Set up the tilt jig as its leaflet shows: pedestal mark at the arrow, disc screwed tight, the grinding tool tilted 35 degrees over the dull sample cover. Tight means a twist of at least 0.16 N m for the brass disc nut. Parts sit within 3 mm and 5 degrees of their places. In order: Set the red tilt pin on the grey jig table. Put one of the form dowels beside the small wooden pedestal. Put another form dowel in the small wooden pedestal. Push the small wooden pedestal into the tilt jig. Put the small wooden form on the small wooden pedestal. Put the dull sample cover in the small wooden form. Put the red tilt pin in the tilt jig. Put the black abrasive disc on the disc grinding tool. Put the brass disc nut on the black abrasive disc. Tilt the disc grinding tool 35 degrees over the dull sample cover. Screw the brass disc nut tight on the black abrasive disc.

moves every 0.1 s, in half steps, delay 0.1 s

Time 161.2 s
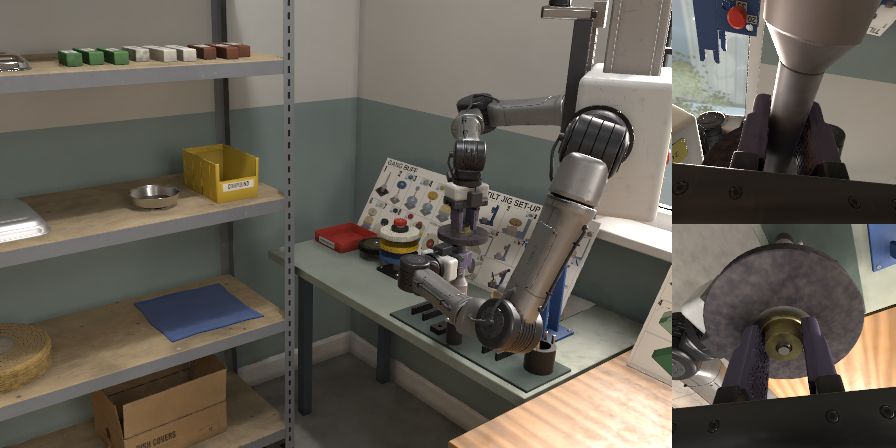C519 R581643659500600499598500520029e599587738 L584662661577500564436501577024e587658560

R498500500500566500500
R498500500500526500500
hold
hold
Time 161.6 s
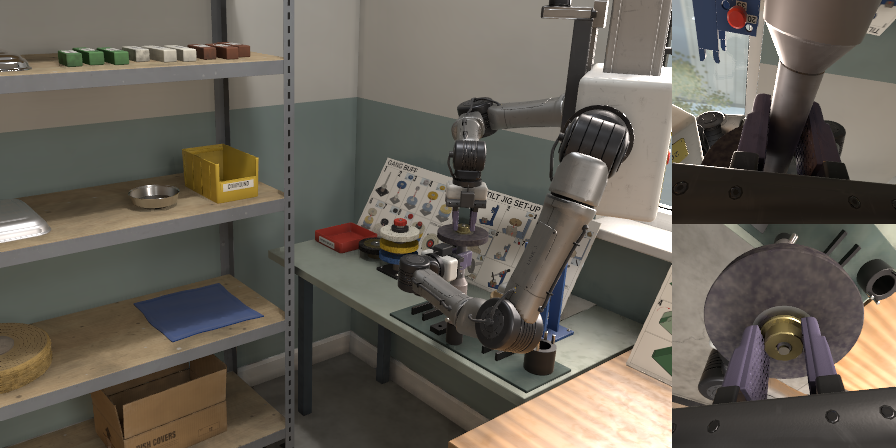C519 R580643659500600499600500490029e600589738 L583662661576500565435501576024e587658560

R500500500500544500500
R500500500500588500500
R500500502500608500500
R498500502500608498500
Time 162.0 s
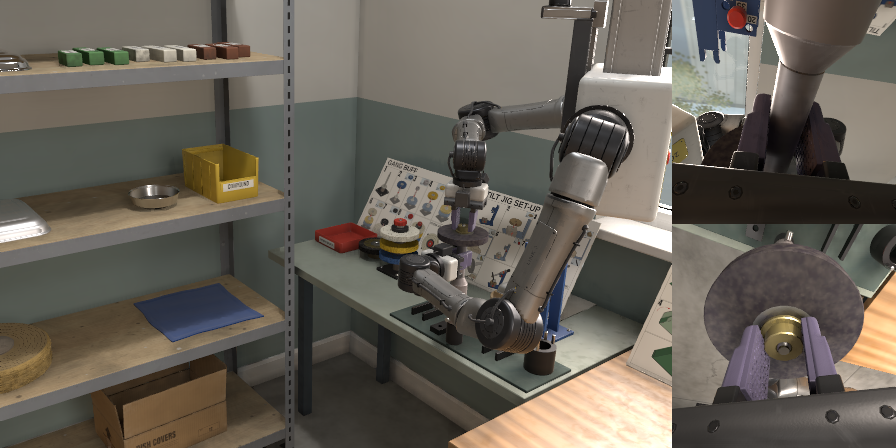C519 R581643659500600499583500444029e601593738 L584662661576500565435501576024e587658560

R498500500500608498500
R498500500500610498490e508524497
R498500500500610500500
R498500502500604500500
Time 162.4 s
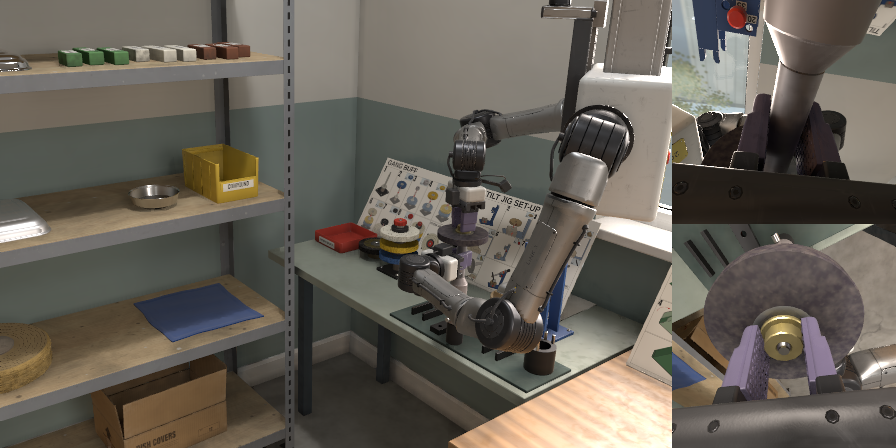C519 R580643659500600499518499402029e603598738 L584662661576500565435501576024e587657560

R500500500500588500500
R500500500500568500500
R498500500500556500500
R498500500500550500500
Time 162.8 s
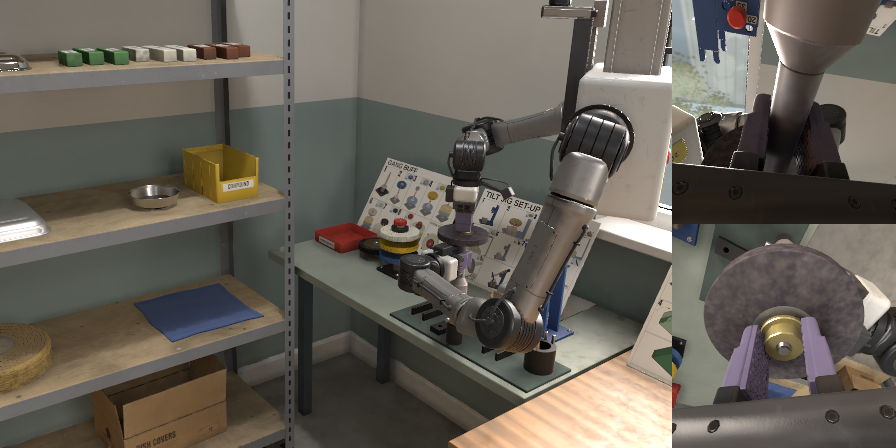C519 R581643659500600499465499406029e604603737 L584662661576500565435501576024e587657560

R498500500500534500500
hold
hold
hold
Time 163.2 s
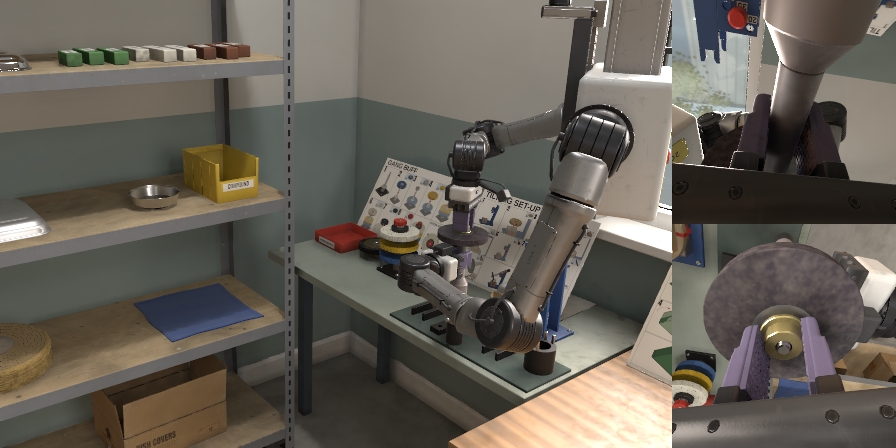C519 R580643659500600499452499413029e605604737 L584662661577500564436501577024e587657560

R500500500500518500500
R500500500500534500500e500502500
R500500500500528500500
R498500502500512500500
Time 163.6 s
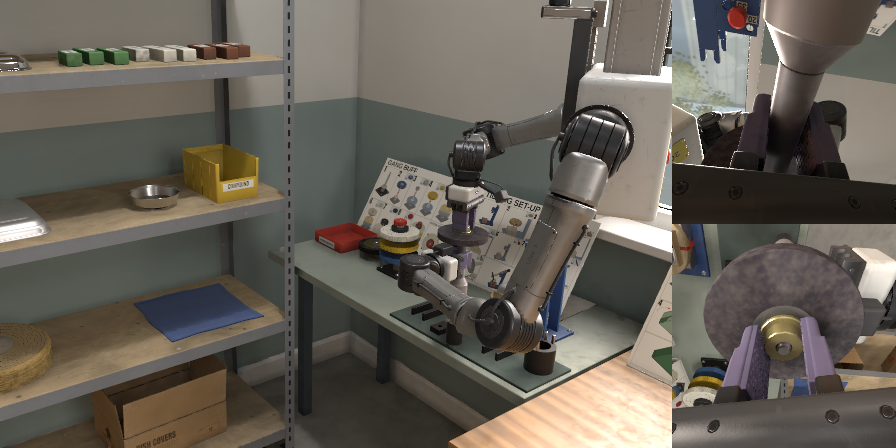C519 R580643659500600499439500421028e605605737 L584662661577500564436501577024e587658560

hold
hold
R500500500500522500500
R500500500500536500500
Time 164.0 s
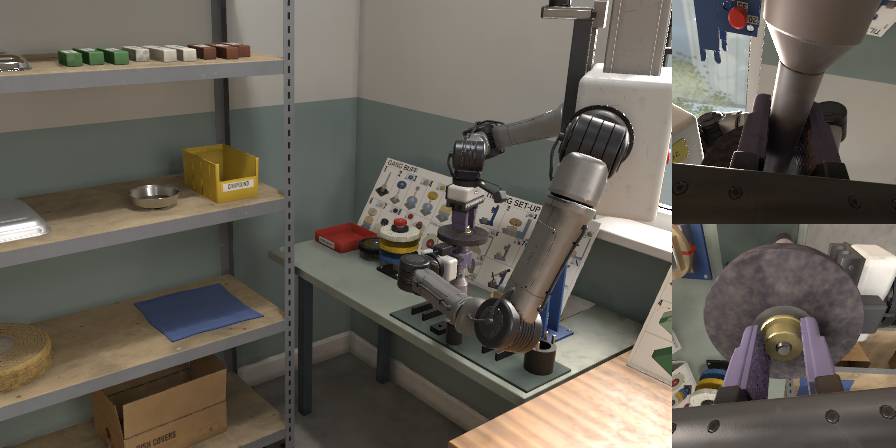C519 R580643659500600499434499425028e605605737 L584661661577500564436501577024e587658560

R500500500500530500500
hold
hold
hold
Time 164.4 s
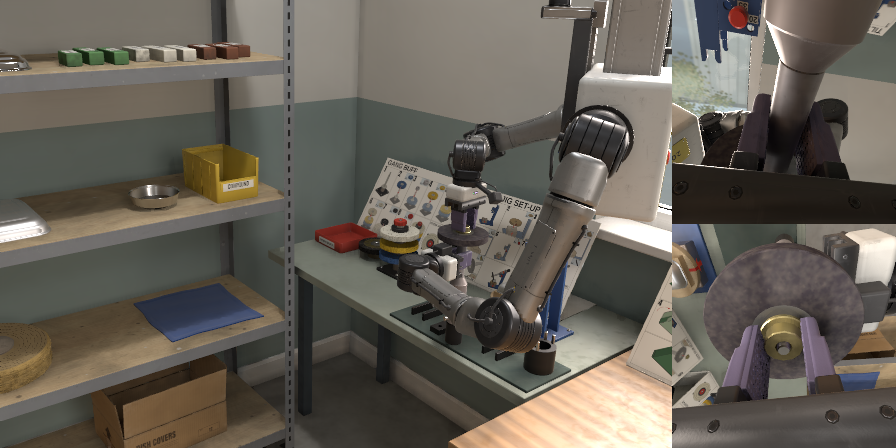C519 R580643659500600499426499433028e606607736 L583661661577500564436500577024e587658560

R500500500500502500517
hold
hold
hold
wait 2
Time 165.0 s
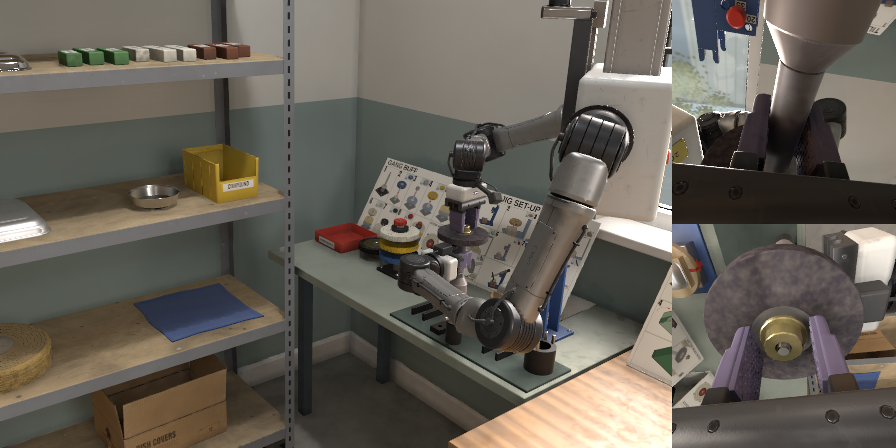C519 R581643659500600499425499433045e606607736 L584661661576500565435500576024e587658560

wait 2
E493500
E473500
E442500
E409500
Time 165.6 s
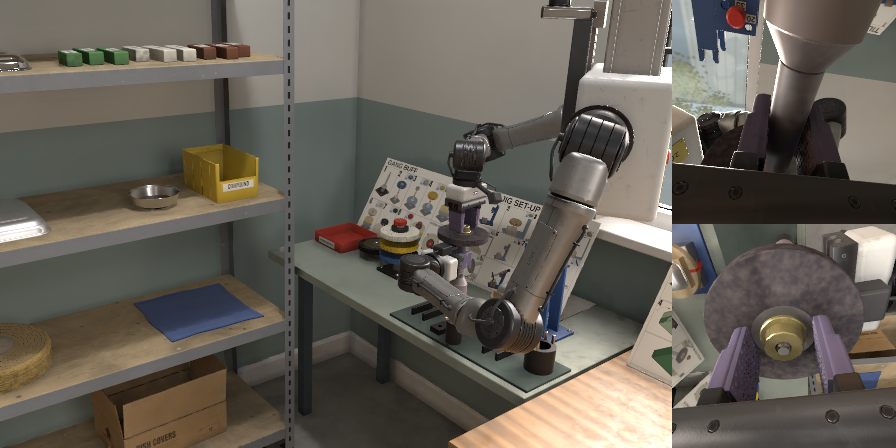C519 R581643659500600499425499434045e606607736 L583661661576500565435500576024e587658560

E379500
E359500
E349500
E351500
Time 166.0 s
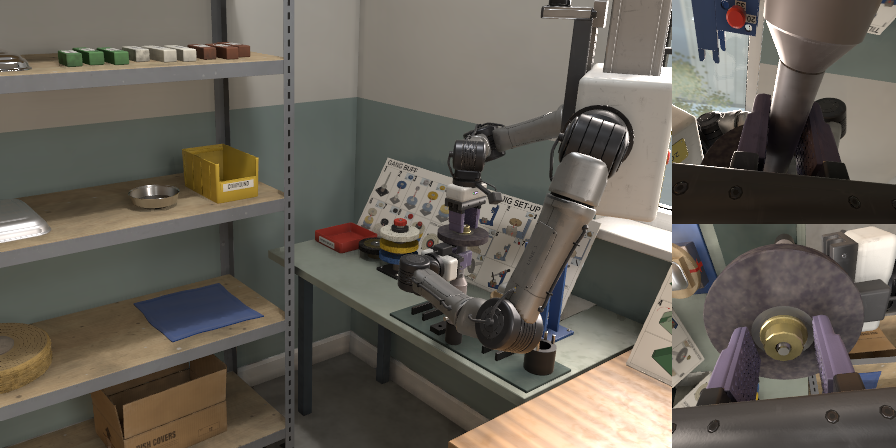C519 R581643659500600499425499434045e606607736 L583661661576500565435500576024e587658560

E365500
E390500
E424500
hold
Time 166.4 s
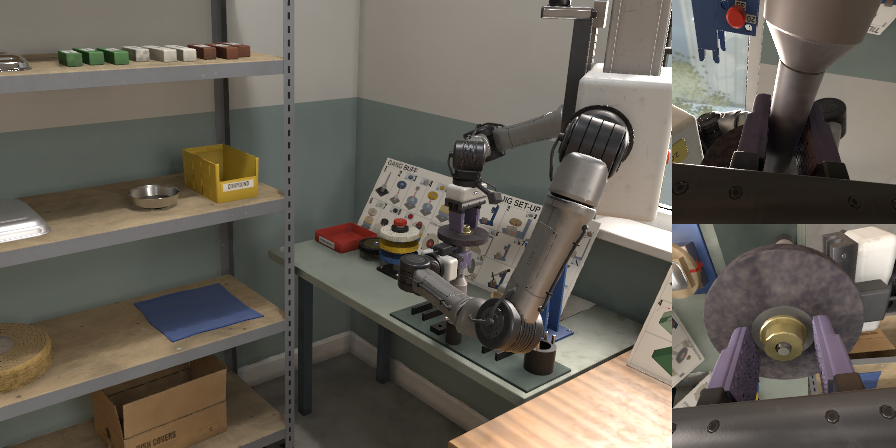C519 R581643659500600499425499434045e606607736 L583661661576500565435500576024e587658560

hold
hold
hold
hold
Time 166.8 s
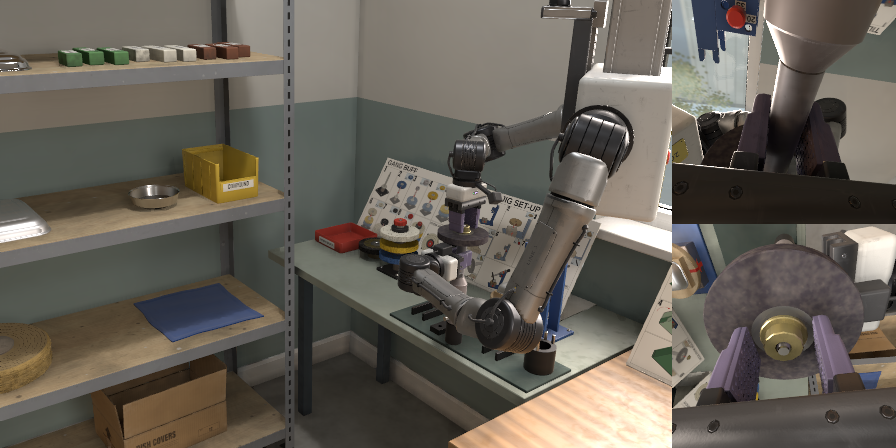C519 R581643659500600499425499434045e606607736 L583661661576500565435500576024e587658560

hold
hold
R498468501
R494438505e481450509
R473426519e480422519
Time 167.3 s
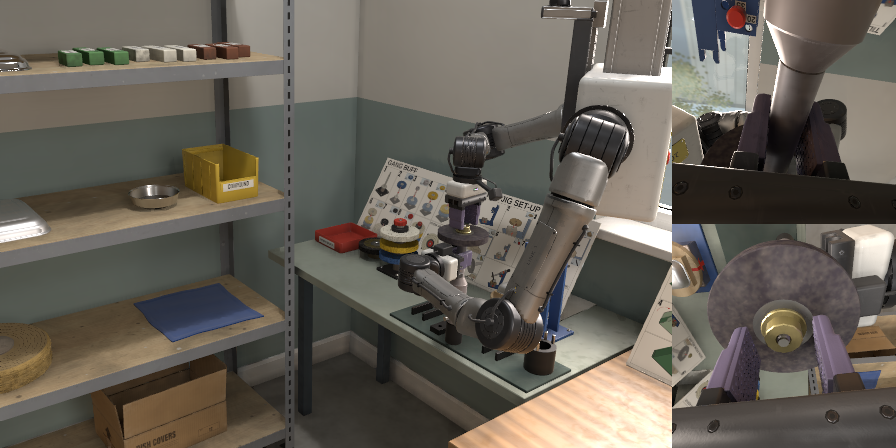C519 R580637659500600499425499434045e604602737 L584661661576500565435500576024e587658560

R454430536e491428522 L499494502
R434442553e504448522 L501476502495500496500
R423454563e508458521 L501458502492500493500
R415464567 L501452504487502488500
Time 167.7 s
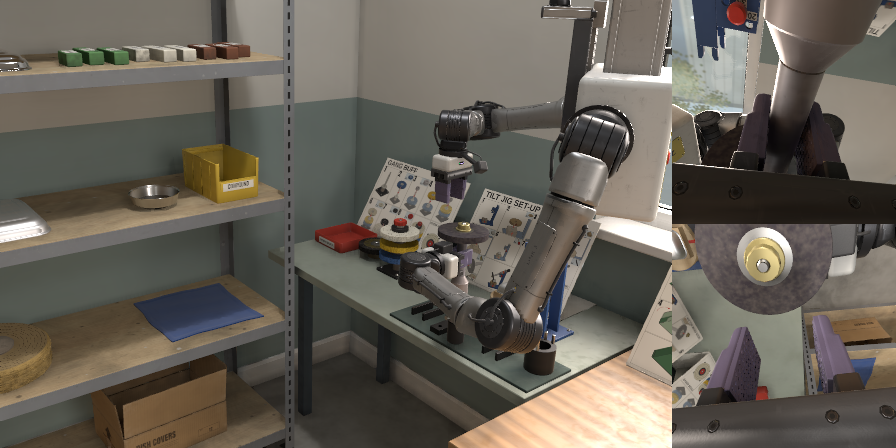C519 R568624669500600499425500434045e604590742 L584658661576501565435505576024e586657559

R413468568 L503462509480502482500
R412474570 L507472511475502478500
R412478570 L507476511473502477500
R412484570 L505480510471502477500
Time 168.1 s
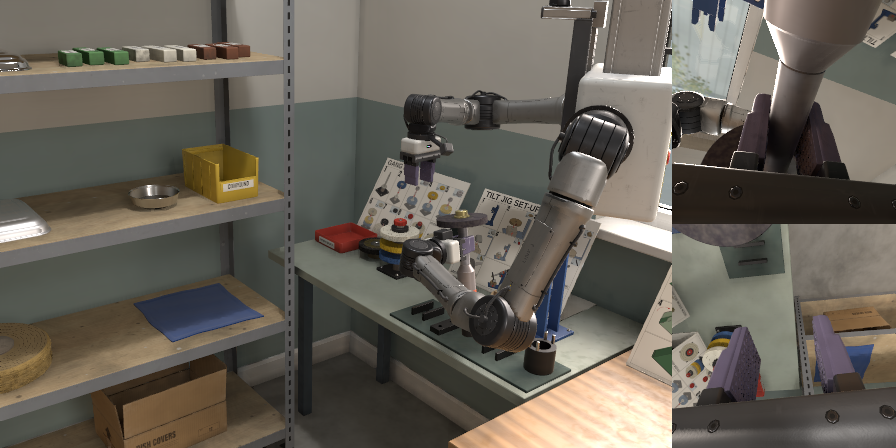C519 R549618683501600499425500434045e604584743 L585652663578501563439528574024e583656560

R416490565 L505482512471502477500
R432494553 L507484512471502477500
R451496538 L509486511471502477500
R473498519 L509486511470502476500
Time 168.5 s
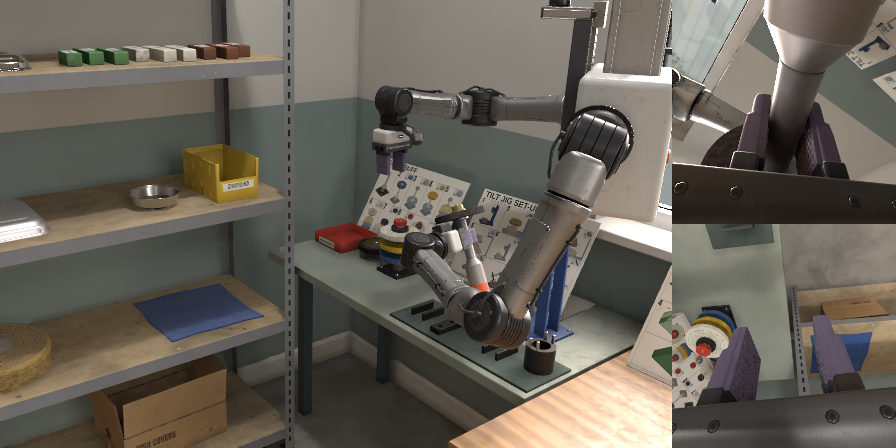C519 R535617694500600499425500434045e601582741 L587649666579501562447552567024e581655561

L509486513468500474500
L510486516468500474500
L512486516468502476500
L514486517468502476500
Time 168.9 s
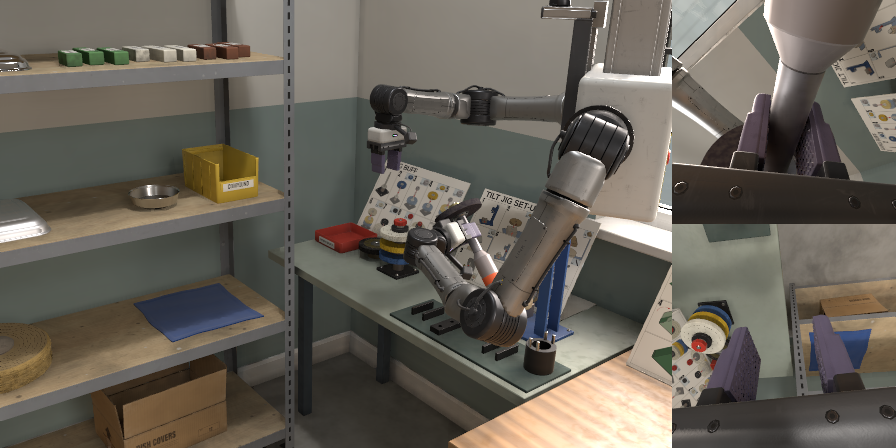C519 R534616695500600499425499434045e601582741 L589647668579500561458574553024e579655563

L513486519468500476500
L515486519468500474500
L518486522466500473500
L520486523466502473500
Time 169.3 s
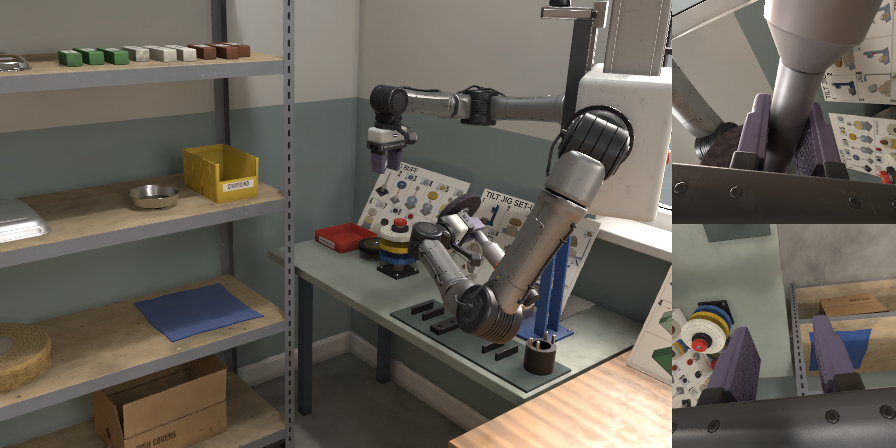C519 R534617695500600499425499434045e601582741 L593645672579500561472589536024e578654566

L520486523466500475500
L522488525466500475500
L525488528466500475500
L530488532466502473500e492494527
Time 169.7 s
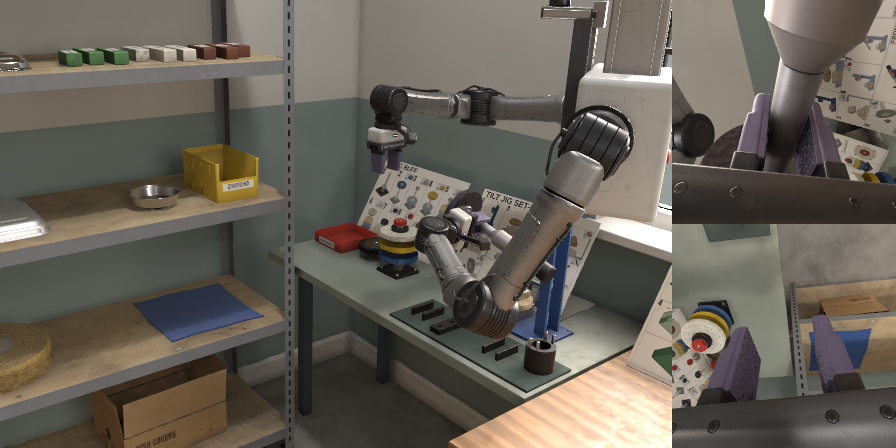C519 R534617695500600499425499434045e601582741 L598644678580501561488598515024e577654570

L535490536464500473500
L542492542464500473500
L550494548464500473500
L563500556464500475500
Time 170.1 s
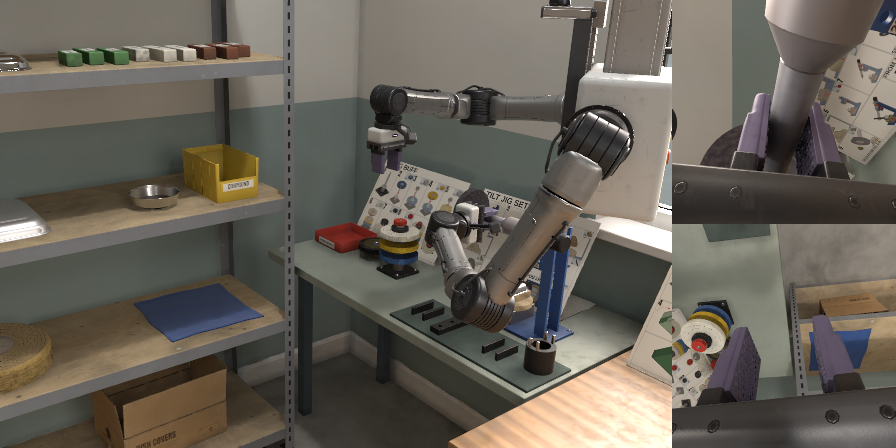C519 R534617695500600499425499434045e601582741 L606643686580500560505600493024e578654578

L570506560464500475500
L574518560466500473500
L574528553468500474500
L561536539471500477500
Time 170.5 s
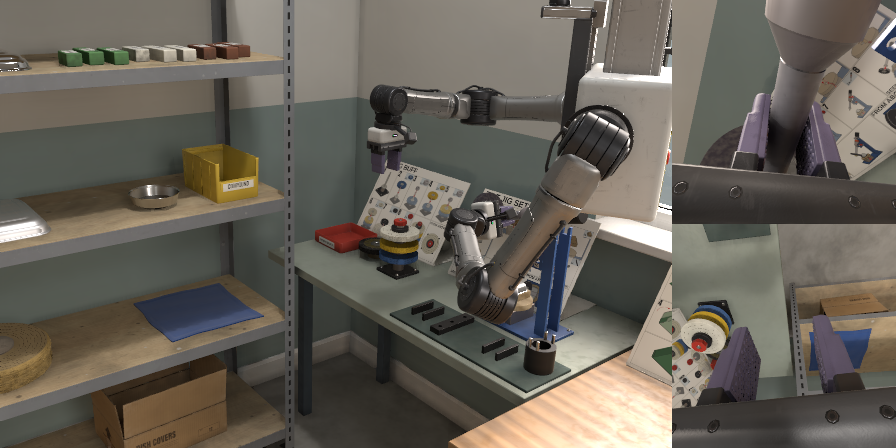C519 R534617695500600499425499434045e601582741 L621647699580500560520594473024e584655590

L541540523474500482500
L520542510476500482500
L510540503478500483500
L504536501480500484500
